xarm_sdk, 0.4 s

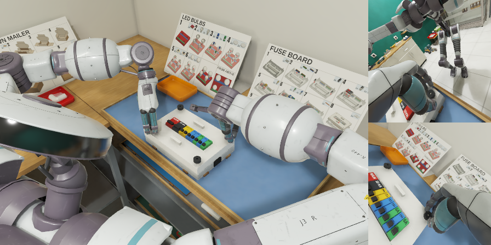R 701 -144 93, 1 0 -100, 100 5 1, 7, tips 12 44 151, 35 75 154, 8 67 152. L 634 140 97, 1 0 -100, 76 65 1, 37, tips 22 -29 153, 34 -87 154, 9 -87 154. Camera -44 -398 824, 66 38 -65, 46 -89 -6
right.set_servo_cartesian([701.1, -144.1, 93.4, 179.5, -0.1, 92.7])
right.set_gripper_position(52)
right.move_thumb(12.5, 43.5, 151.3)
right.move_index(35.2, 74.8, 154.0)
right.move_middle(7.8, 67.5, 151.5)
left.set_servo_cartesian([634.5, 139.9, 97.2, 179.7, 0.3, 130.6])
left.set_gripper_position(268)
left.move_thumb(21.9, -29.0, 152.8)
left.move_index(33.8, -87.2, 154.2)
left.move_middle(9.1, -86.6, 154.1)

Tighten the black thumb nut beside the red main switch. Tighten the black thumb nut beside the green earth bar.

right.set_servo_cartesian([701.0, -142.0, 93.5, 180.0, -0.2, 92.7])
right.set_gripper_position(77)
right.move_thumb(12.5, 41.5, 151.4)
right.move_index(35.7, 76.6, 154.1)
right.move_middle(7.8, 69.8, 151.8)
left.set_servo_cartesian([652.2, 134.9, 131.0, 179.6, 0.2, 143.8])
left.set_gripper_position(267)
left.move_thumb(21.8, -28.6, 152.7)
left.move_index(33.5, -87.8, 154.1)
left.move_middle(9.3, -86.2, 154.5)
